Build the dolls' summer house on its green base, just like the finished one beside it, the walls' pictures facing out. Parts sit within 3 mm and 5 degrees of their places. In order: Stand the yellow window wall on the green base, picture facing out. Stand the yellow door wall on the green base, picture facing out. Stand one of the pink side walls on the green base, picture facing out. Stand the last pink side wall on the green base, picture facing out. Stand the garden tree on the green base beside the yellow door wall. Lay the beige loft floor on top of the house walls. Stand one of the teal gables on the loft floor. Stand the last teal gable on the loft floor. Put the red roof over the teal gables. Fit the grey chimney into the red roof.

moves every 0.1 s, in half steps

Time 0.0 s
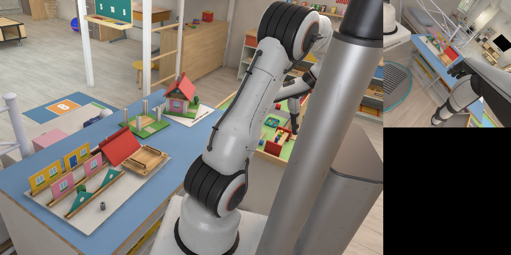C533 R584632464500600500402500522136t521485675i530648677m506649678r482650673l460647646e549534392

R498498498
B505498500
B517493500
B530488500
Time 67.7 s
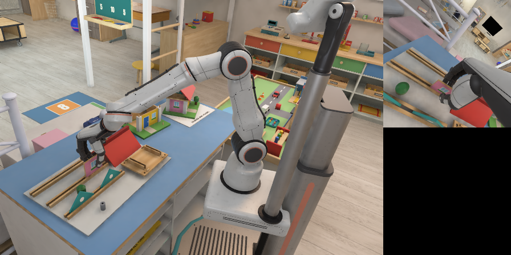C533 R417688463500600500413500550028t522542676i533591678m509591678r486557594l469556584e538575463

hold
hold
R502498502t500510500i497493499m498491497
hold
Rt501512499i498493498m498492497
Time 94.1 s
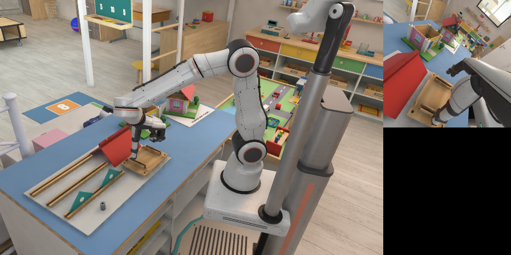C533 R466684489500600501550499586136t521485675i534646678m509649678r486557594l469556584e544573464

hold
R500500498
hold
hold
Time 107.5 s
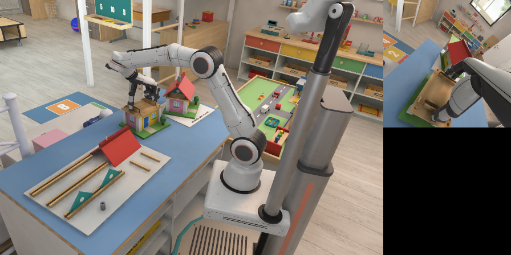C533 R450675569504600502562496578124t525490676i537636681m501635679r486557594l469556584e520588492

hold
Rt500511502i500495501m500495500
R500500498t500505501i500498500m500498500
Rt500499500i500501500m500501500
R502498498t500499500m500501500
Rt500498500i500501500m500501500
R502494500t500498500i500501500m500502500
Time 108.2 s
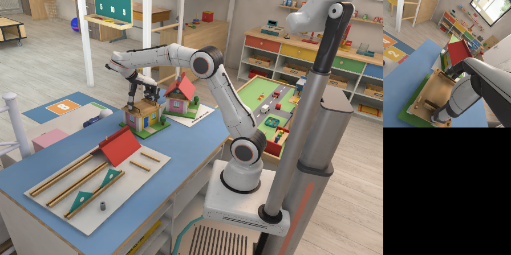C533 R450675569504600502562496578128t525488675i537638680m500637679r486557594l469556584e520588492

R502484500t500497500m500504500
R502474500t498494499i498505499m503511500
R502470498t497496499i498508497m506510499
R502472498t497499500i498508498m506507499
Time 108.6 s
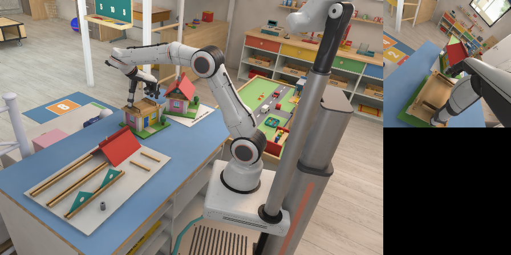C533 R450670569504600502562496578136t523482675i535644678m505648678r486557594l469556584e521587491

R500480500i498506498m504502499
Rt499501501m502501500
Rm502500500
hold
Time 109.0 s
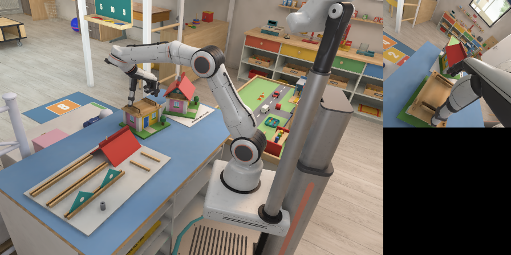C533 R450668569504600502562496578136t522483675i534648677m508649678r486557594l469556584e521587491

R502498496t500505502i500494501m501497500
R500498486500496500500t500511502i500488501m500492500
R496496472500490502500t500514501i500486501m500488500
R491496444500482502500t499512500i500488500m500488500
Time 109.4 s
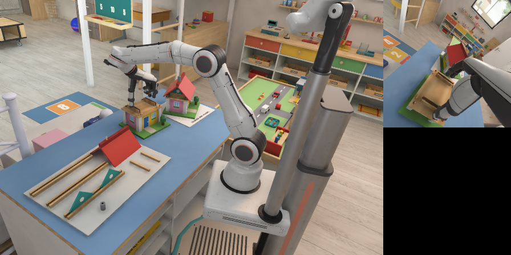C533 R449668565503600502558496581117t522497677i534634678m509639678r486557594l469556584e522586490

R487496420500474500500t499510500i500489500m500488500
R483498404500470500500t500511500i500489500m500488500
R481502398500466502500t500512500i500489500m500488500
R481502394498466502500t500510500i500489500m500488500
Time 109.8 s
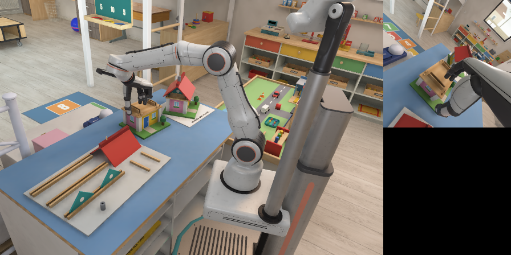C533 R445668544502600503537496593088t521511677i533619678m509623678r486557594l469556584e530579480

R481500394498466500500t500510500i500489500m500488500
R481500396498466500500t500509500i500488500m500488500
R481502394498466502500t500509500i500488500m500488500
R481504394496464502500t500509500i500487500m500488500
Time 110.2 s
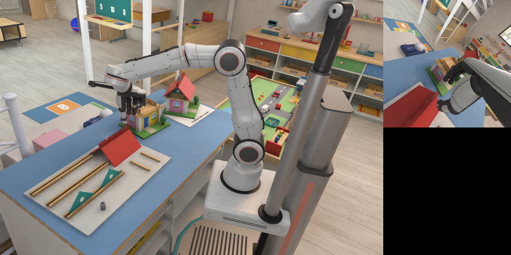C533 R440669521501600504512496599061t521523677i533603678m509607678r486557594l469556584e537575472

R481504398496466500500t500510500i500487500m500488500
R481504396496466500500t500510500i500494500m500488500
R481504398496466502500t500511500i500494500m500494500
R481502398496464502500t500511500m500495500
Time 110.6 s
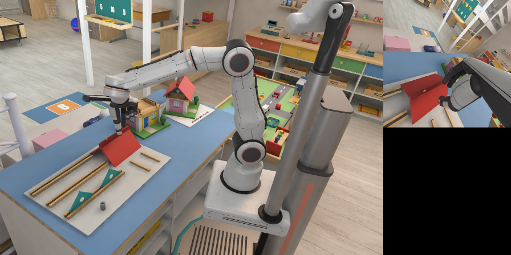C533 R435670499500600503486497599036t521536677i534592678m509594678r486557594l469556584e542573466

R481504396496464500500t500503499i500495499m500497499
R481504396496466500500t500501500i500499500m500498500
R479504398496466502500t500502500m500499500
R479504400496464502500t501510498i500497499m500497499r500500498l501500498
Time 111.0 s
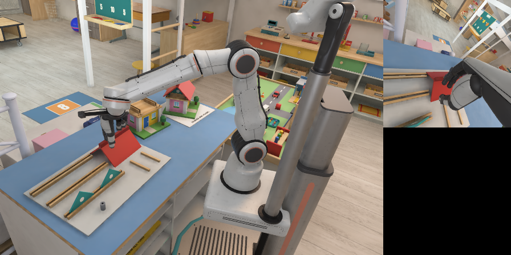C533 R430671476500600502460498592029t521540677i534590678m509591678r486557593l469556584e544573463

R479506396496464500500t500501500i500500499m500499500r500500501l501500500
R479506398496466500500t500499500i500501500r500500501
R479506398496466500500i500503501
R479506398496464502500m500501500
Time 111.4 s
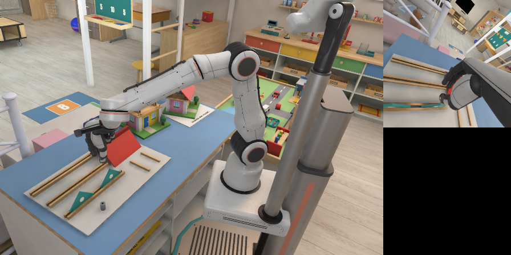C533 R426673453500600502438499578028t522542676i534591678m509591678r486557594l470556584e543573459

R479506398496464502500
R479506398496466500500
R477506400496466500500
R479508410496470500500
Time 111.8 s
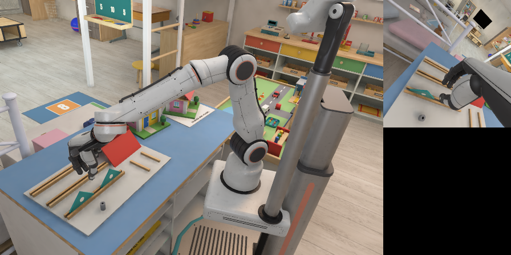C533 R421675433500600501422500562028t522542676i534591678m509591678r486557594l470556584e540575454

R485510424498474500500
R490510454498482502500
R494508478496490502500
R496504494
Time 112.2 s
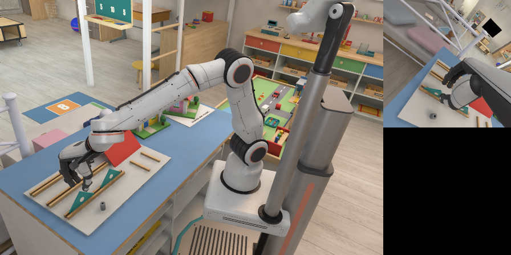C533 R419678421500600500413500550028t522542676i534591678m509591678r486557594l470556584e537577451

hold
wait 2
R502498502
hold
R502498502
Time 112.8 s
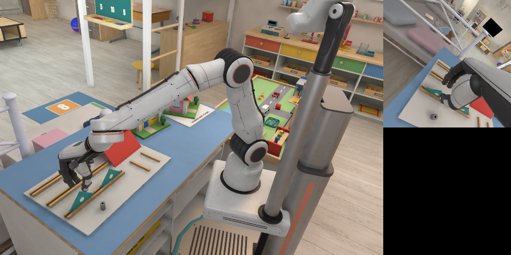C533 R418678421500600500413500550028t522542676i534591678m509591678r486557594l470556584e537577451

R502498504
hold
hold
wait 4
R502504500
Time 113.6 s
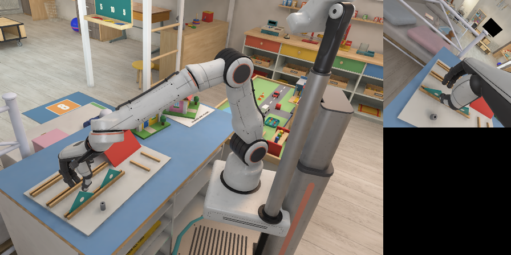C533 R418678421500600500413500550028t522542676i534591678m509591678r486557594l470556584e537577451

R504514498
R504530498
R504540498
R504542500
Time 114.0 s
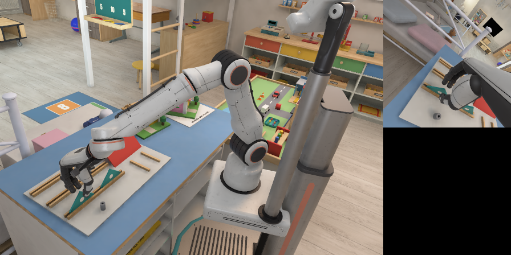C533 R419684420500600500413500550028t522542676i534591678m509591678r486557594l470556584e535578450

R502536500
R502524502
R502512502
R502502502
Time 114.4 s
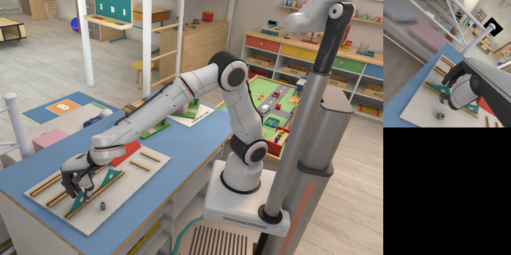C533 R419690420500600500413500550028t522542676i534591678m509591678r486557594l470556584e533579449

hold
hold
hold
Rt500508500i497494499m498493497
hold
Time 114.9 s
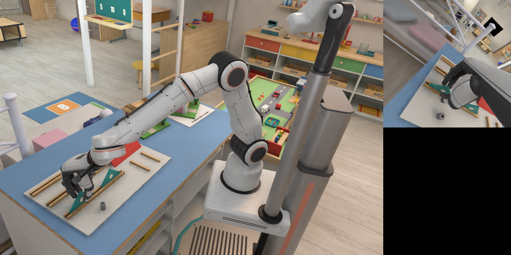C533 R419690420500600500413500550020t522546676i532588678m508587676r486557594l470556584e533579449

Rt500509500i498494499m498493498
Rt501510499i499494499m499494499
Rt502511498i499494498m499494499
Rt502511498i500493498m500494498
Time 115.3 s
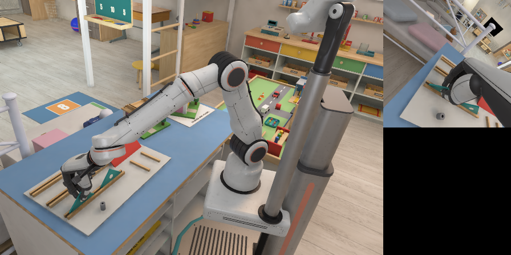C533 R419690420500600500413500550003t523556676i530581676m506580675r486557594l470556584e533579449

Rt502512497i500494498m500494498
Rt501514496m500493497
Rt501516495
Rt501519493m500492496
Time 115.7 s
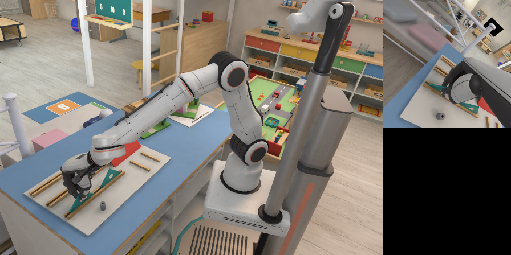C533 R419690420500600500413500550001t523558676i531581676m505580675r486557594l470556584e533579449

Rt501520493i499494499
Rt501521492
hold
R502490502
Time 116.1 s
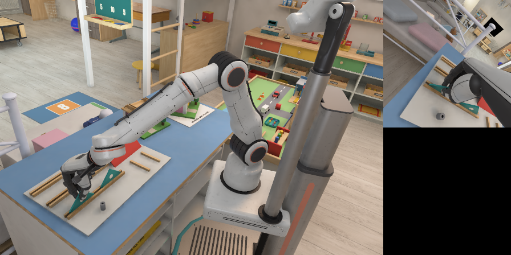C533 R419690420500600500413500550001t522559676i530581677m505581675r486557594l470556584e533579449

R504478502
R504458506500502500500
R504442514500504500500
R506430528500510500500
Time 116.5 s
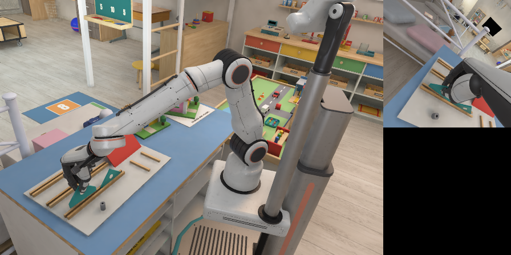C533 R419680422500600500414500552000t523560676i530583678m505580675r486557594l470556584e536577451

R512428544500514500500t499508496
R517438564500518500500t499510495
R519452582500524500500t499514494
R523468596502528498500t500519492
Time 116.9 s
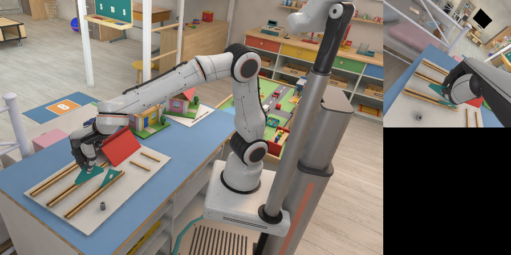C533 R423668437499600499424500564001t522558675i530581677m505579674r486557594l470556584e543574456

R525480604502532498500t499518493
R525486606502532500500m501493496
R525486604502532500500
R525484604502532498500
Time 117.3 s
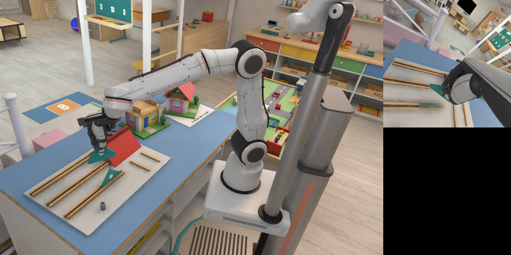C533 R428665459499600499441500581000t522559675i530582678m505579674r486557594l470556584e548572461

R527486608502532498500
R525486606502532500500
R525488604502532500500
R525488606502532498500
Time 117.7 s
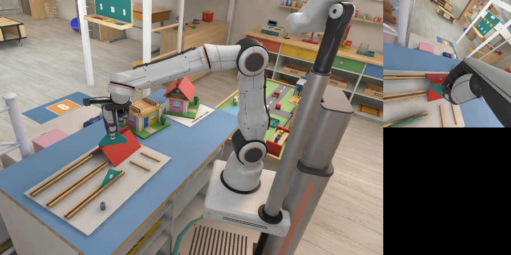C533 R434662482499600499462501592000t522559675i530582678m505579674r486557594l470556584e551571464

R525488606502532498500
R525490606504532498500
R527490608504532500500
R527492606502532500500
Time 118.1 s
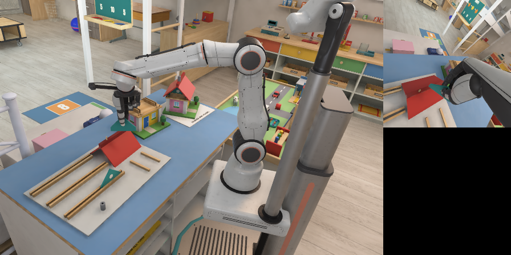C533 R439660505499600499484501599000t522559675i530582678m505579674r486557594l470556584e551571467

R527494608502532498500
R525494606502532498500
R525494604504532500500
R525494608504532500500
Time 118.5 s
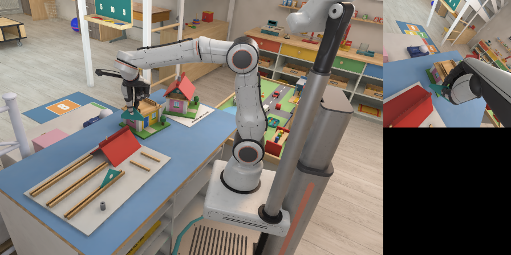C533 R445659527499600499508501600000t522559675i530582678m505579674r486557594l470556584e547572471

R525494606502532498500
R525494606502532498500
R525496606502532500500
R527496604504532500500
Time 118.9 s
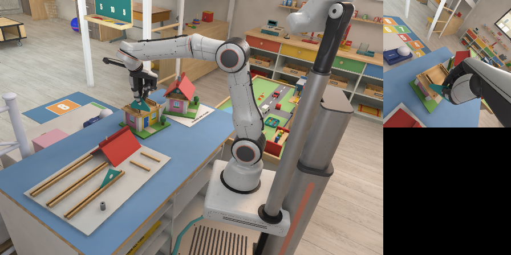C533 R450657550499600499532501595000t522559675i530582678m505579674r486557594l470556584e540575478

R527496606504532498500
R525496602502530498500
R523498598502530500500
R521500584502526500500
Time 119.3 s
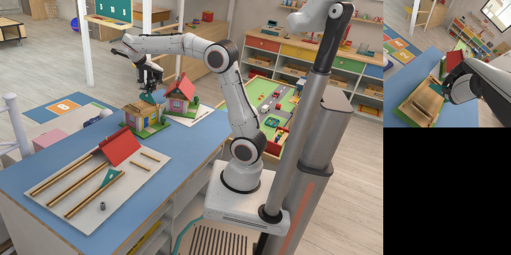C533 R456657572499600499553501585000t522559675i530582678m505579674r486557594l470556584e532580487

R517502564502520500500
R512502538502512500500
R506502518
R504502504
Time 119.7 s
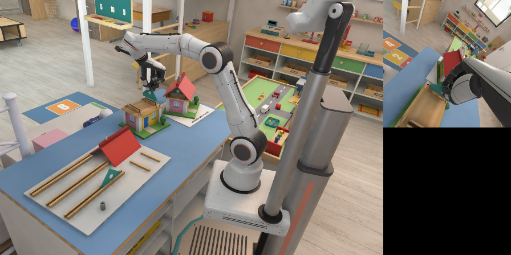C533 R458658580499600499559501581000t522559675i530582678m505579674r486557594l470556584e528584493

hold
R500498498502500500500
hold
hold
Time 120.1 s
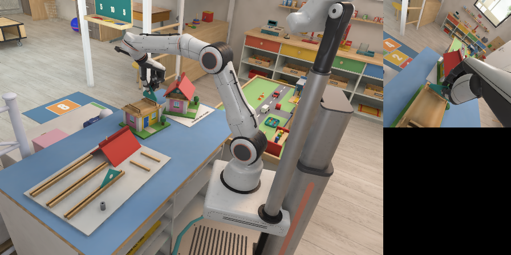C533 R457658580499600500559500581000t522559675i530582678m505579674r486557594l470556584e528584493

hold
hold
hold
hold
hold
R504498496
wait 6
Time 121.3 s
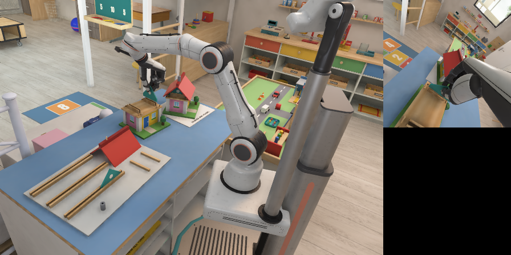C533 R458658580499600500559500581000t522559675i530582678m505579674r486557594l470556584e528583493

R502500498504496500500
R502504496512490502500
R504508494514488502500
R504506494508492502500
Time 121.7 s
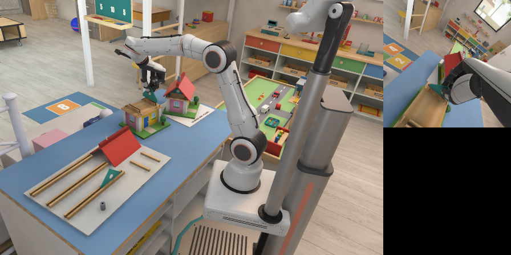C533 R458659579499600507554495584000t522559675i530582678m505579674r486557594l470556584e531581490

R500506496
R500506498
R502508498
R502508500
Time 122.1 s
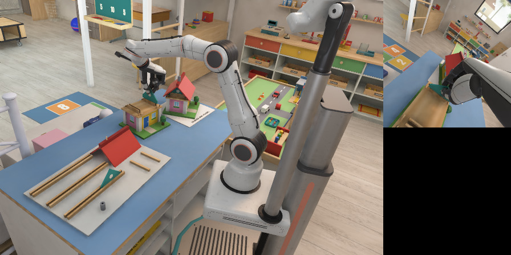C533 R458661579498600508553494585000t522559675i530582678m505579674r486557594l470556584e532581489

R502508500
R502508498
R502508498
R502506500
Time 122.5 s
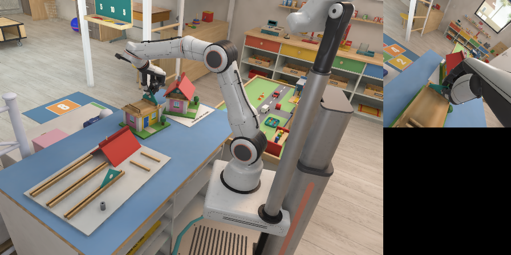C533 R458663579498600508553494585000t522559675i530582678m505579674r486557594l470556584e531581490

R502508500
R502508498
R502506498
R502504498
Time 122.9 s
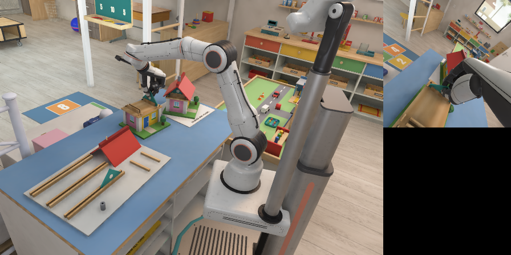C533 R458665579498600508553495585000t522559675i530582678m505579674r486557594l470556584e531581490

hold
hold
R502500500t498505499i500494498m501494497
Rt499502499i500497499m500497498
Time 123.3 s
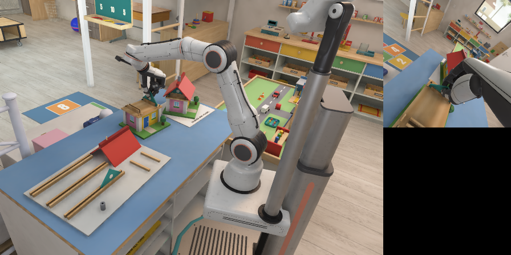C533 R458666579498600508553494585001t522557676i530581677m506579674r486557594l470556584e531581490

Rt500500499i500501500m500501500
R502498498t500500499i500502500
Rt500500499i500502500m500502500
R502494498t500499500i500502500m500503500
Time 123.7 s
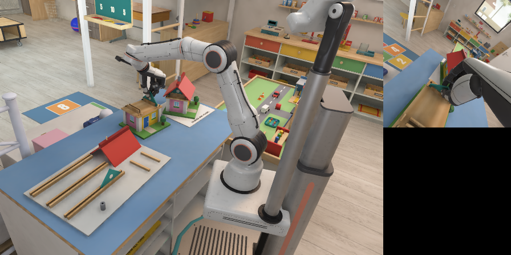C533 R458666579498600507553495585005t522556675i530584677m506581674r486557594l470556584e531581490

R502484500t500495500i500504500m499505500
R502472498t500488501i501507500m501510502
R500460490500496500500t499488501i502505500m502509503
R498452476500492500500t499492501i503503500m503505503
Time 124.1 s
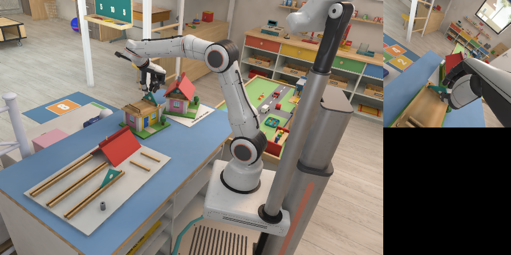C533 R457659578498600508551494586025t522544676i532590677m507591676r486557594l470556584e532580489

R494464450500482500500
R491482424498474500500
R489498404498466500500
R487508398498462500500m501500501
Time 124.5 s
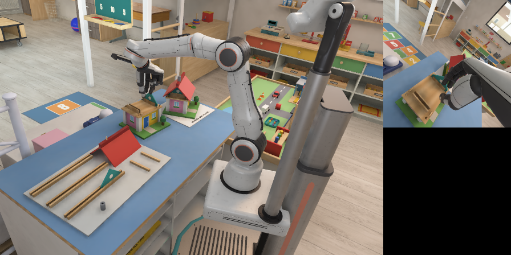C533 R455657561497600507532495595027t521542676i533591677m508591677r486557594l470556584e540575480

R487514392498462500500
R485516392498462500500t500499500
R485516392496462500500
R487518392496462498500
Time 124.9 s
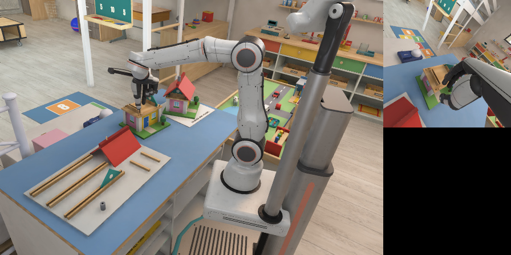C533 R451660540496600505507495600028t521542676i533591677m509592678r486557594l470556584e551571472

R487518394496462498500
R485518394496460500500
R485516394496460500500
R485516394496462498500
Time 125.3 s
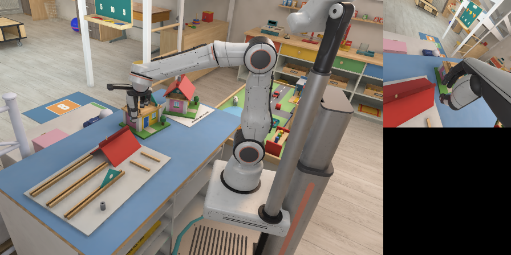C533 R447664514497600504474496597028t521541676i533591677m509592678r486557594l470556584e559570468

R485516396496462498500
R483518392496460498500
R483516394496460500500
R483518394496460500500
